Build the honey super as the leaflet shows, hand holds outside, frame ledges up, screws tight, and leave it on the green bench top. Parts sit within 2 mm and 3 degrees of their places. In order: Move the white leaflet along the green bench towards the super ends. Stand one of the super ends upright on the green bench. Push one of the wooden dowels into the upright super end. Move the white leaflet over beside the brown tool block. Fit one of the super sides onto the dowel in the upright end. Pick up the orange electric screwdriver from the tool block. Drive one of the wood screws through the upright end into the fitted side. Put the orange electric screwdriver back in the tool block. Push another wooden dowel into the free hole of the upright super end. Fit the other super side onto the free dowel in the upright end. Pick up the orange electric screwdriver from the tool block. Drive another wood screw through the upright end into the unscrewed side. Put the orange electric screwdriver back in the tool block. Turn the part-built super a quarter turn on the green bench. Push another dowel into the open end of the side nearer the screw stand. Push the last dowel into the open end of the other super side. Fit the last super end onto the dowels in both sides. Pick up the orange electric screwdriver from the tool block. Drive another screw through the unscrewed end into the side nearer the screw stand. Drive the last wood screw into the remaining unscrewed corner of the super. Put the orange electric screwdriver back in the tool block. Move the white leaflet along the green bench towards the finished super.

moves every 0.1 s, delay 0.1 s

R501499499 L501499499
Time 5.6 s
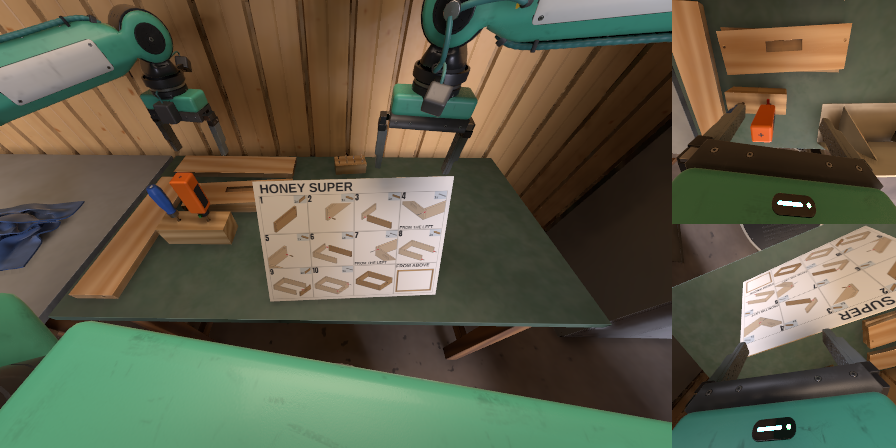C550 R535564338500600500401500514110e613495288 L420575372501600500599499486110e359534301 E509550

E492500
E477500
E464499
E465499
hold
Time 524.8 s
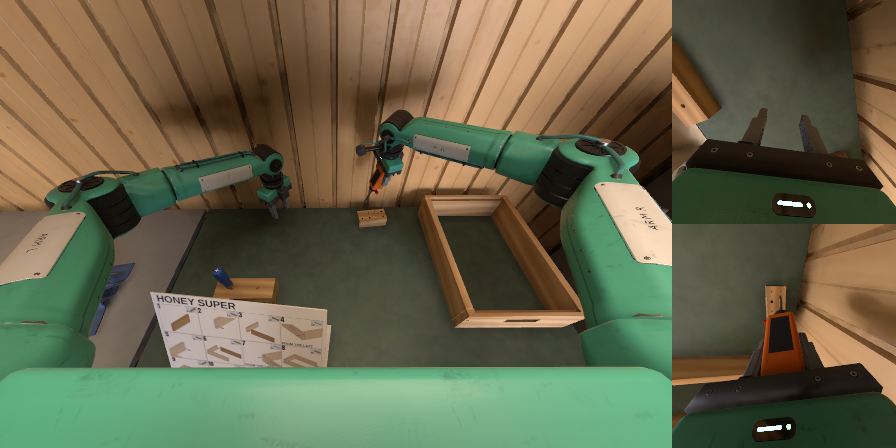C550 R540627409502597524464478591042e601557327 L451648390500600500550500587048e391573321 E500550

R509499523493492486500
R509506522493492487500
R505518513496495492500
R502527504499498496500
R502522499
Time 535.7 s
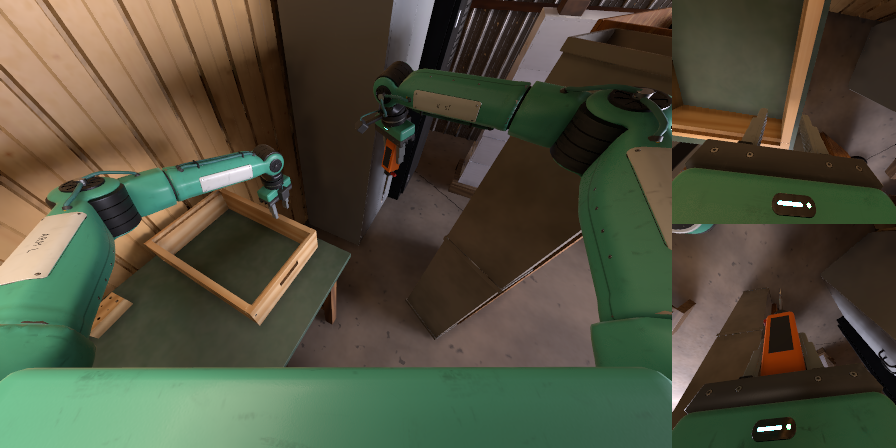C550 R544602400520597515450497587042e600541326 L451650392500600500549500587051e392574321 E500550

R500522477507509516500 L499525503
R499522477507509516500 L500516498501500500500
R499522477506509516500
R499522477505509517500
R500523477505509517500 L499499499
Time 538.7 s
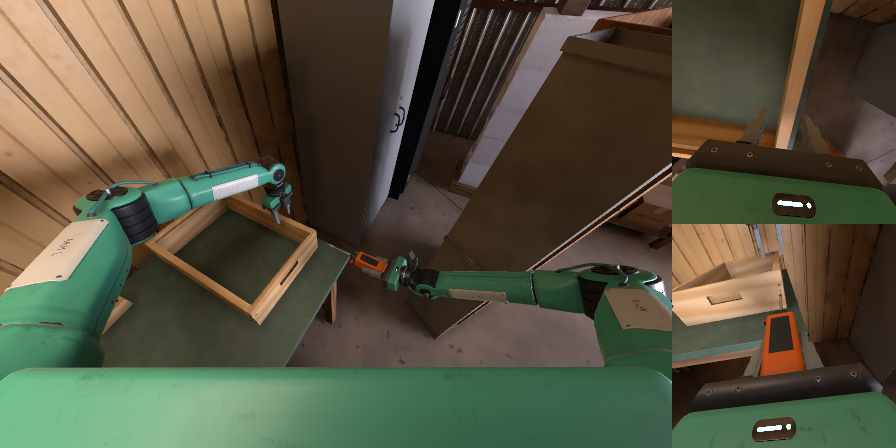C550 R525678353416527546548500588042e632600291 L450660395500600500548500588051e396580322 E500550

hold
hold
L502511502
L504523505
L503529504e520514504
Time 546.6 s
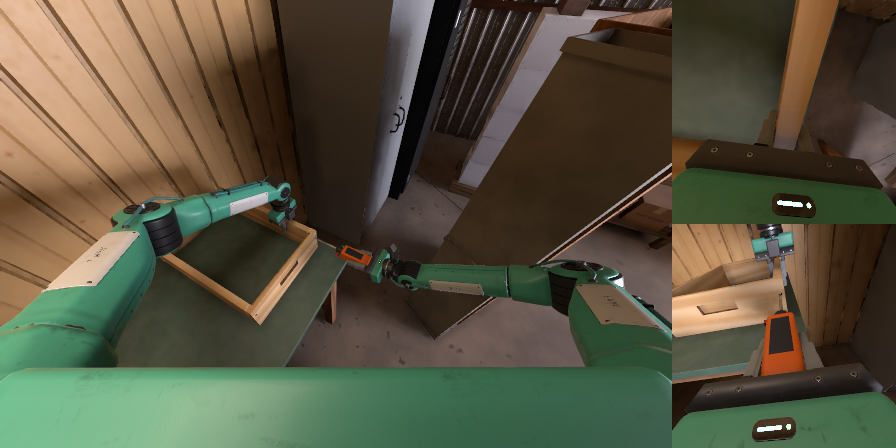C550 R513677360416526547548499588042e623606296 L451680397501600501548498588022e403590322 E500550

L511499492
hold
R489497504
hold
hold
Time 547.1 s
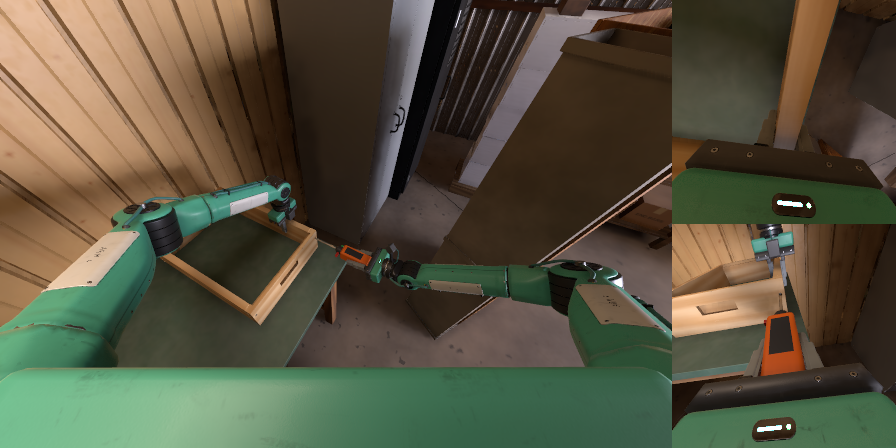C550 R512677360416526547548499588042e623606296 L451680397501600501548498588022e404590322 E500550

hold
hold
R489497504
hold
hold
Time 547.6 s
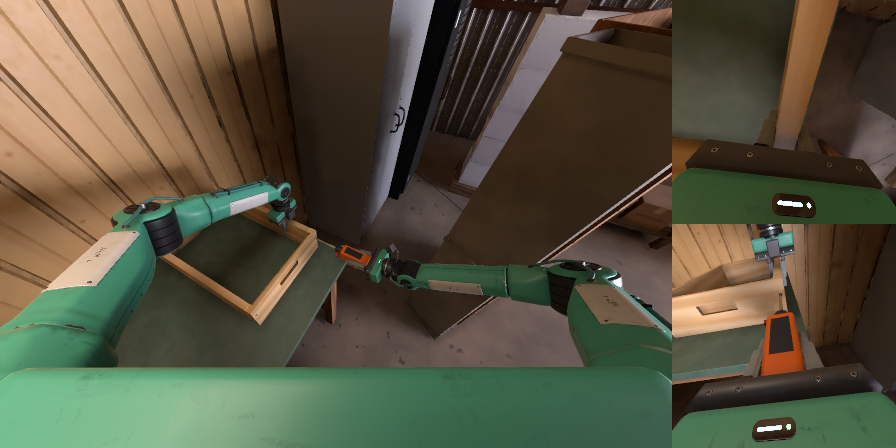C550 R512677360416526547548499588042e623606296 L451680397501600501548498588022e404590322 E500550

hold
R489497504
hold
hold
R489497504
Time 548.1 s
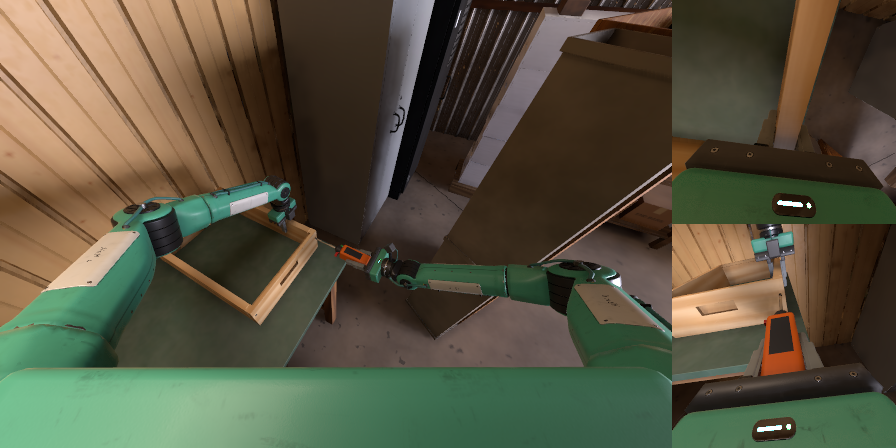C550 R512677360416526547548499588042e623606296 L451680397501600501548498588022e404590322 E500550

hold
R489497504
hold
R489497504
hold
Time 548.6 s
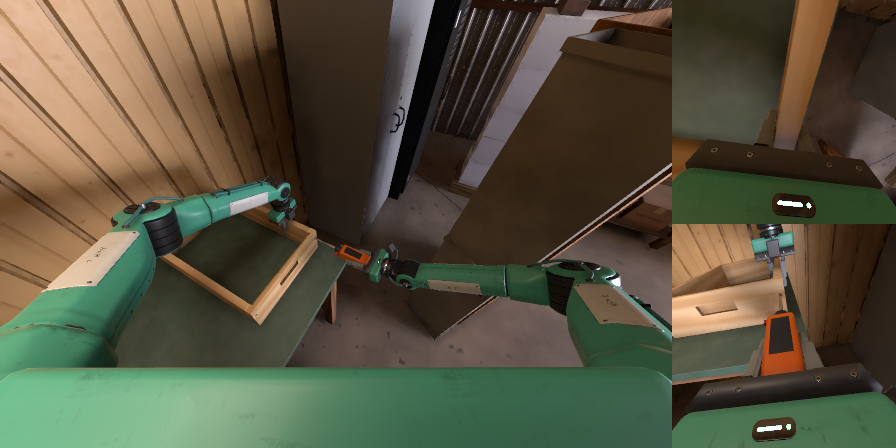C550 R512677360416526547548499588042e622606296 L451680397501600501548498588022e404590322 E500550

R489497504
hold
hold
hold
hold
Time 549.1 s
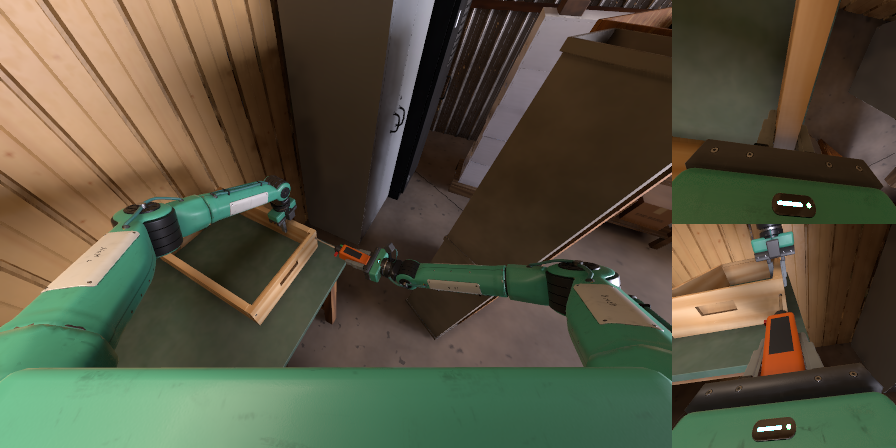C550 R512677360416526547548499588042e622606297 L451680397501600501548498588022e404590322 E500550

hold
hold
hold
hold
hold
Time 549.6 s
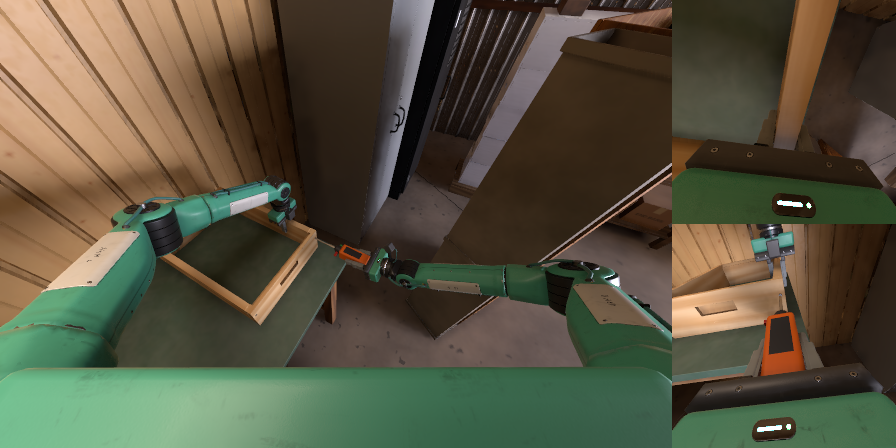C550 R511677360416526547548499588042e622606297 L451680397501600501548498588022e404590322 E500550

hold
hold
hold
R490497504
hold
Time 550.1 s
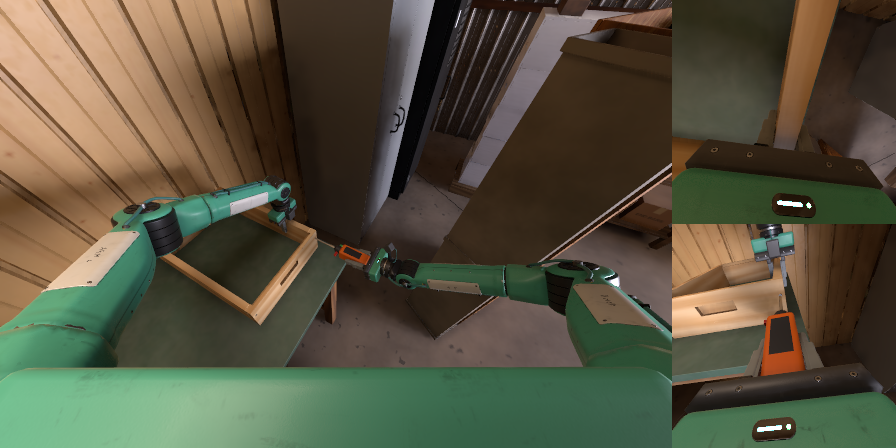C550 R511677360416526547548499588042e622606297 L451680397501600501548498588022e404590322 E500550

R489497504
hold
L512499491
R489497504
hold
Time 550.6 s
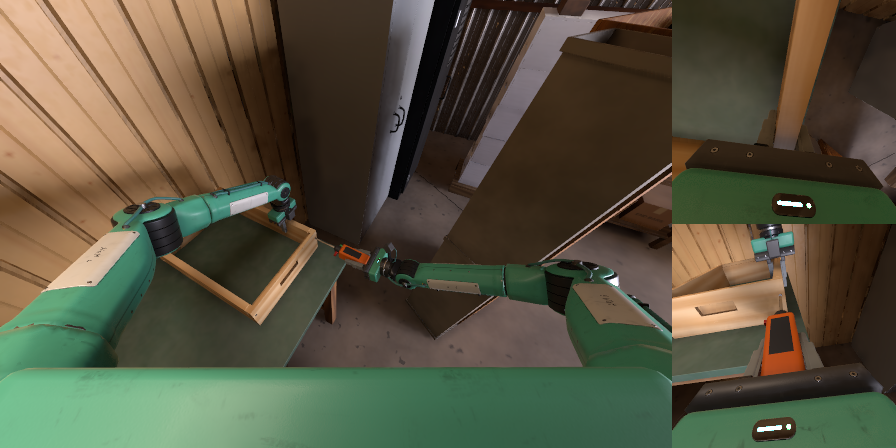C550 R511677361416526547548499588042e622606297 L451680397501600501548498588022e403590322 E500550

R488497504
hold
R488497505
hold
hold
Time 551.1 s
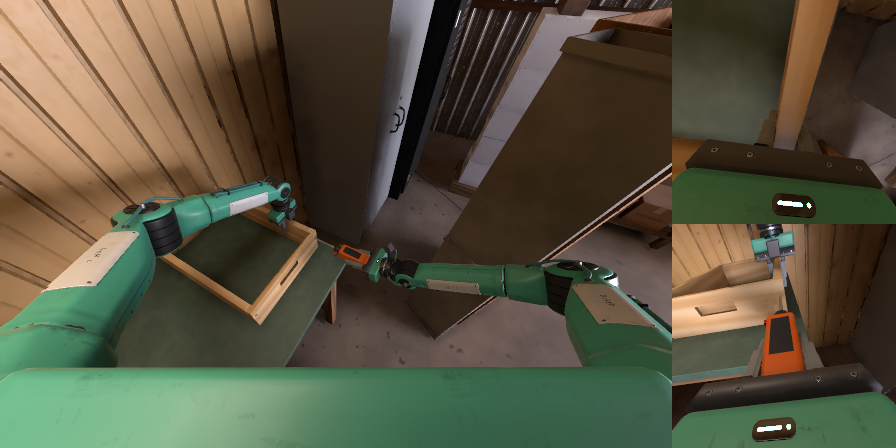C550 R511677361416526547548498588042e622606297 L451680397500600501548498588022e403590322 E500550

hold
R487497505
hold
hold
R487496505 L513499491
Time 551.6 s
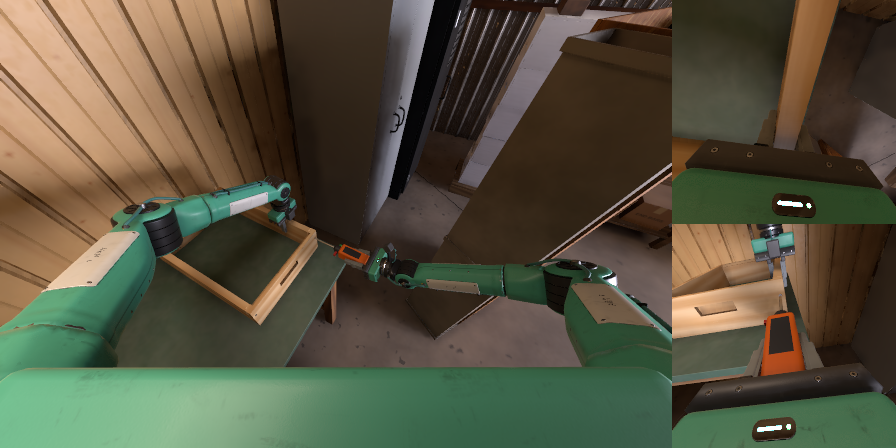C550 R511677361415526547548498588042e621606297 L451680397500600501548498588022e403590322 E500550

hold
R487497505
R487497505
hold
R486496505
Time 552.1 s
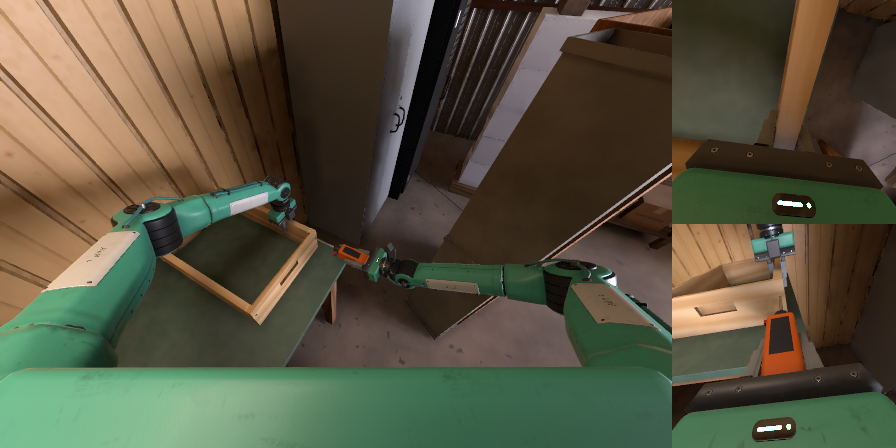C550 R511677361416526547548498588042e621607297 L451680397500600502548498588022e403590322 E500550

hold
hold
R486497505
hold
R485497506
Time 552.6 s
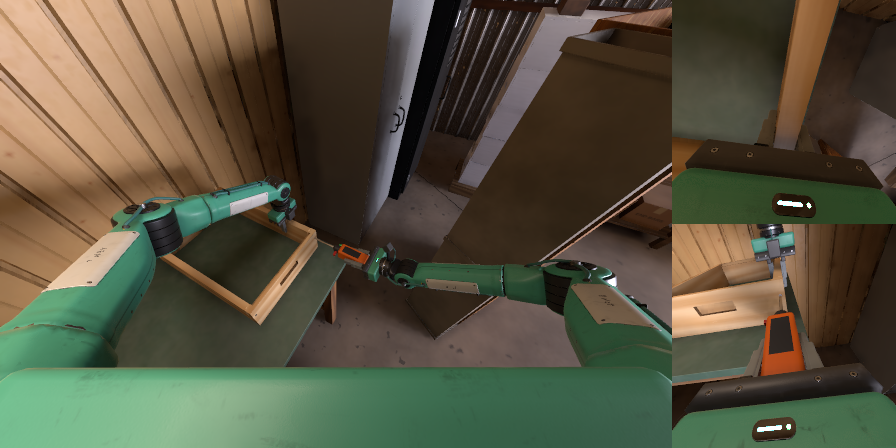C550 R510677361416526547548497588042e621607297 L451680397500600502548498588022e403590322 E500550

hold
L514499490
hold
R484496506
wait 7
R484496507
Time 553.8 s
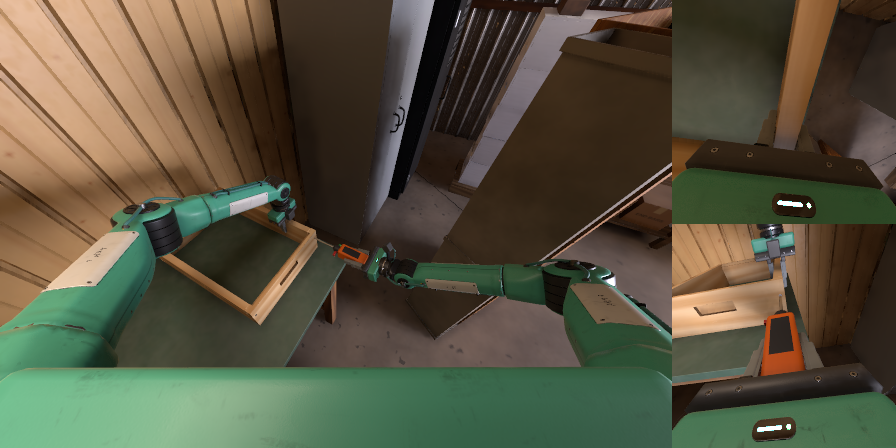C550 R510677361416526547548497588042e621607297 L451680397500600502548498588022e403590322 E500550

hold
hold
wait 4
R487496505 L513499491
R490496503 L510499493
R493497501 L508499494
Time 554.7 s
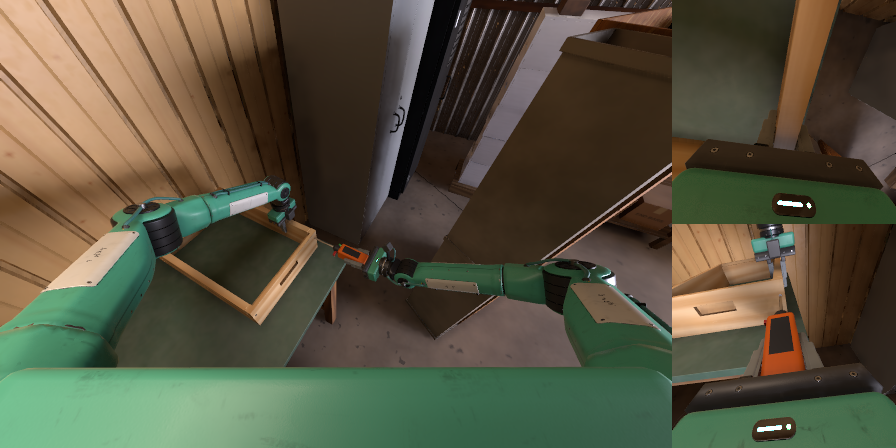C550 R510677361416526547548497588042e621607297 L451680397500600502548498588022e403590322 E500550

R496497499 L505499495
R500498498 L503499497
R504498496 L500499498
R514498491
R522498486
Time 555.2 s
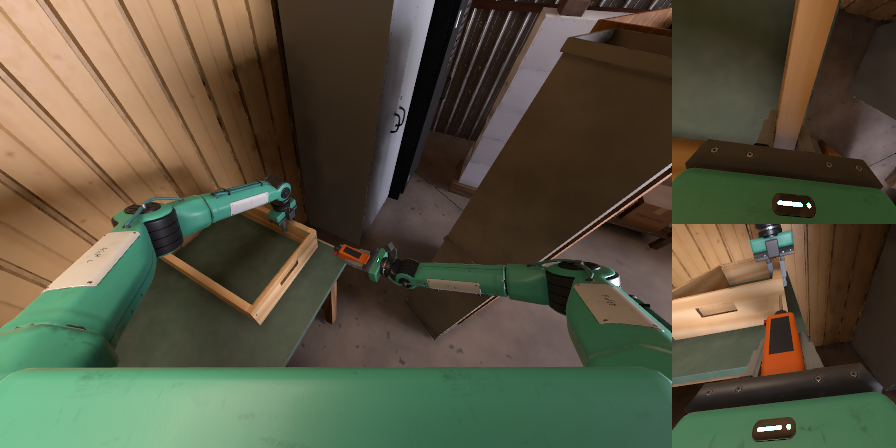C550 R512677360416527547549500587042e622606297 L451680397500600502548498588022e404590322 E500550

R517499489
R506499495
hold
hold
hold
